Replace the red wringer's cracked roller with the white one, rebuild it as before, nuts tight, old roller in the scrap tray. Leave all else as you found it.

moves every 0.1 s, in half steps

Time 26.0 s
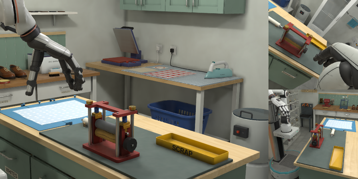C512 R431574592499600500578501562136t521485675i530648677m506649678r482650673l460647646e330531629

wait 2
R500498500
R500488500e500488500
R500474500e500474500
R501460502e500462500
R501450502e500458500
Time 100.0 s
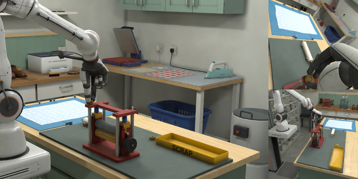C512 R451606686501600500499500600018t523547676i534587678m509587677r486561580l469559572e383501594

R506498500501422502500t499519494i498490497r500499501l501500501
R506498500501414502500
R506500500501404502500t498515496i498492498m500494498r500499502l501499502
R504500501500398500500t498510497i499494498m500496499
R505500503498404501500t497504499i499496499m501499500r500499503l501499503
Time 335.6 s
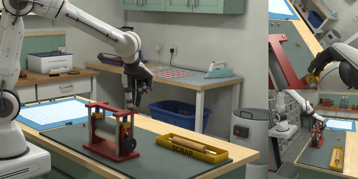C512 R498605665501600500522500598037t521537677i534596678m508596678r486557594l469556585e404502603

R501502498501410502500
R501502498499404504500
R499504498499398504500
R498504501499402502500
R498504501499416502500
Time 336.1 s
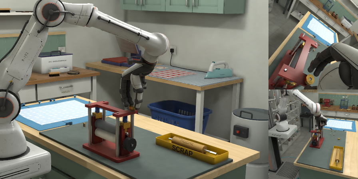C512 R498605665502600501436500577037t521537677i534596678m508596678r486557594l469556585e428512610

R499502498497438503500
R499502496497466503500
R498500499497488503500
hold
hold
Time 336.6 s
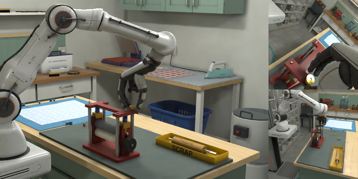C512 R498605665500600501416500555037t521537677i534596678m508596678r486557594l469556585e435517615

hold
hold
Rt500505500i500494500m501495500
Rt500511500i500488500m501489500
Rt500512500i500488500m500488500
Rt500504500m500494500
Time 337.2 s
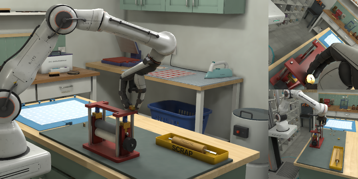C512 R498605665500600500417500555022t521544677i534587679m509588679r486557594l469556585e435517615

Rt501503499i499497499m500498499r500500499
Rt501510496i499495497m500496497r500501497l501500497
Rt502517495i498492497m499493496r500500496l501501496
Rt502518495i498491497m499492497r500500496
R499498498500506500500i498490497m499492497r500500496l501501496
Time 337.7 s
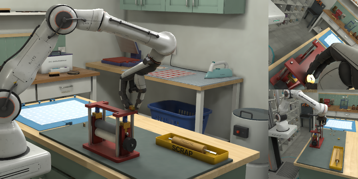C512 R498606665500600500417500555020t521545676i534586678m509587678r486557590l470557581e435518615

R499498498500516500500r500500496
R498498499500532500500t501515496i499491497r500501496l501501497
R498498499500550500500t501516495i499490497r500501496l500501497
R499498496501566498500t501517495i498490497r500501496l500501497
R499496496501586498500t502517495r500501496l500501497
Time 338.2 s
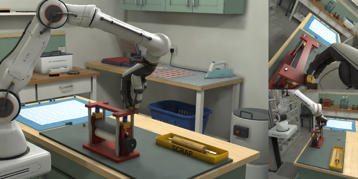C512 R498606665499600499449500586020t521546676i534586678m509587678r486558583l469558575e429512610

R499496496501600498500m500491496r500501496l500501497
R499496498501602498500
R499496498501596498500r499502498l500500498
R499496498501584496500
R499496498501574496500
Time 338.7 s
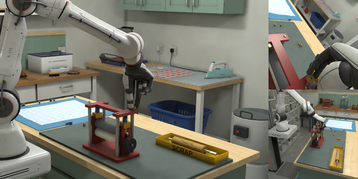C512 R498606665498600499533501594020t521545676i534586678m509587678r486560580l469559572e405503603

R499496498501564496500
R499496498501554496500
R499496498499548496500
R499496498499544498500
R499496498499540498500
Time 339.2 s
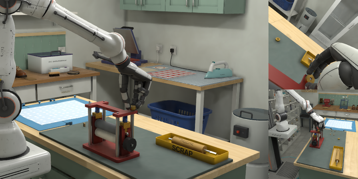C512 R498606665499600500573501568020t521545676i534586678m509587678r485560580l469559572e392501600

R499496498499538498500
R499496498499536498500
R499496498500534500500
R500496500500534500500
R499496498500536500500
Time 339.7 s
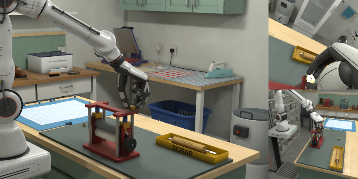C512 R498606665499600500591500540020t521545676i534586678m509587678r485560580l469559572e389500599

R499496498500538500500
R499498498500542500500
R498498499498548501500
R498498501498554499500
R500498500498566499500
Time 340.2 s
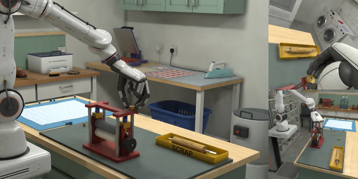C512 R498606665500600501600500496020t520545676i534586678m509587678r485560580l469559572e390501600

R499498498498582501500
R499498498499592502500
R500498500499598502500
R500500500499602502500
R499500498497606503500
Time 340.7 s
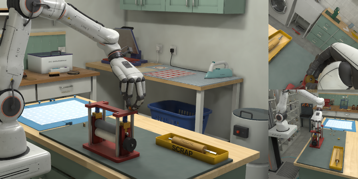C512 R498605665501600501560500420020t520545676i534585678m509587678r485560580l469559572e405504616

R499500498497606503500
R499500498499608502500
R499500496501610504500
R499500496501608504500
R499500498501608504500
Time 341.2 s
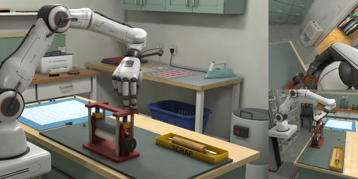C512 R499605665502600499464500407020t520545676i534585678m509587678r485560580l469559572e426518632

R499500498501610504500
R499500498503610503500
R499500496505600503500
R499498496505592503500
R499498498505582503500
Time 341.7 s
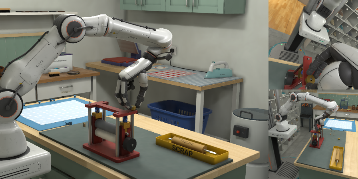C512 R499606665501600498403500475020t519545676i534585678m509587678r485560580l469559572e440526629

R499498498505566503500
R499498498504540501500t505517495r500501499
hold
hold
R498498499504496501500t504514496i498492497m500492497
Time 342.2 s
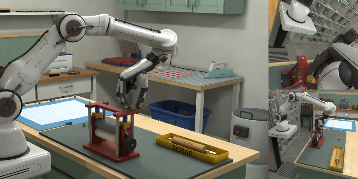C512 R498606665500600499400500498020t520545676i534585678m509587678r486561579l469559572e441525624

R498498499502490501500t501506499i499497499m500497499
R498498499500480500500t499500500i500501500m500501500
R498498499500466500500t499499500
R498498499500450500500t500499500i500501500m500502500
R498498501500436500500t500499500i500502500m500503500
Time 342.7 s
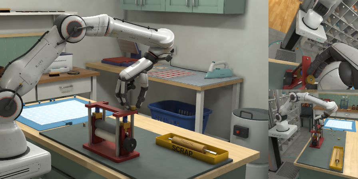C512 R499605665500600501405500468025t520543677i534588679m509589678r486561579l469559572e441526627

R497498503500416500500t500496500i500505500m500505500r500500501l500500501
R496500501498400499500t500494500i500510500m500506500r500499502l500499502
R496498501498392499500t501495500i500507500r500497509l501497507
R496496499498390499500t501498500i500503500r500498506l502496507
R496496499498394499500r500499504l501498507
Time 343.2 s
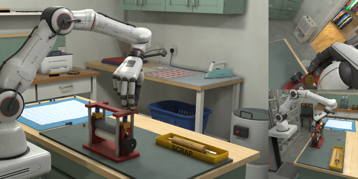C512 R498605665500600501471501404038t521537677i534596679m509596678r486558587l469555579e429520632

R498496499498392499500r500498505l501500505
R498496499499392498500l500501504
R498496499499392498500r500499504l501500503
R496498499501394498500r500500502
R496498499501398498500r500501502
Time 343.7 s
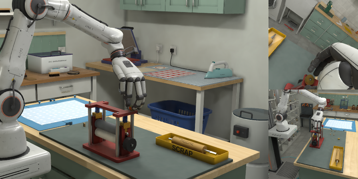C512 R498605665499600500565501424037t521537677i534596678m509596678r486556592l470555584e408506619

R498496499501400498500r500501502
R497496497501400498500
R497496497503410497500
R497498497503424497500
R499498498503432497500
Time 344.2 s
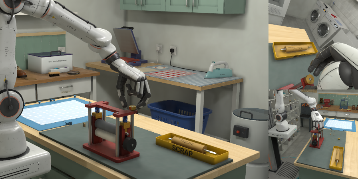C512 R498605665499600499600501497037t521537677i534596678m509596678r486557594l470555585e392501602

R499498498504440499500
R499496498504450499500
R501496498504456499500
R501496498502460499500
R501498496502464499500
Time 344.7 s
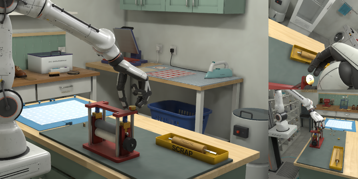C512 R498605665499600499591501541037t521537677i534596678m509596678r486557594l470555585e389500599

R499500498502466499500
R499500498502466499500
R501498498502466499500
R501498498502464499500
R501498498502462501500
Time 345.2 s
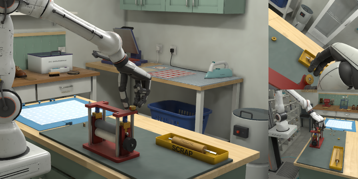C512 R498605665500600499573501569037t521537677i534596678m509596678r486557594l470555585e390501599

R501500498502458501500
R499500498502452501500
R500498500502446499500
R500500500502440501500
R500502500501432502500
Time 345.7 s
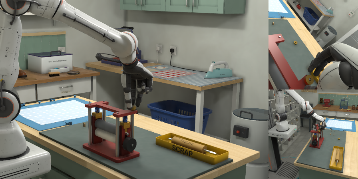C512 R498605665501600500530500595037t521537677i534596678m509596678r486557594l470555585e400502602

R501502498501422502500
R499502498501410502500
R499502498499404502500
R500502500499398502500
R500502500499400504500
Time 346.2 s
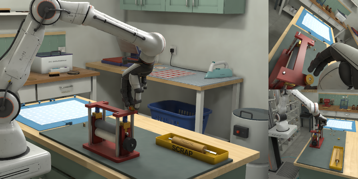C512 R498605665502600501445500584037t521537677i534596678m509596678r486557594l470555585e423509608

R500504500497416505500
R498504501497436505500
R498502499497460503500
R498500499
R498498499
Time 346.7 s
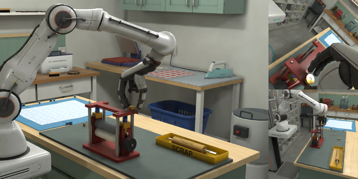C512 R498605665501600501416500555037t521537677i534596678m509596678r486557594l470555585e435517615

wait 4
R498500499
hold
hold
hold
Rt501505500i500494500m500495500
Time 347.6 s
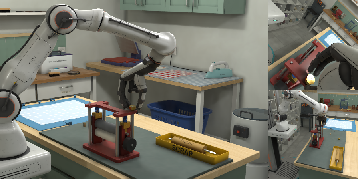C512 R498606665500600500417500555037t521537677i534596678m509596678r486557594l470555585e435517615

Rt501511500i500488500m500490500
Rt500512500i500488500m500488500
Rt500507498i499495498m500496498r500500499l500500499
Rt502519493i498491496m499494496r500501496l500501497
Rt504533487i497485494m499487493r500500496l501500496
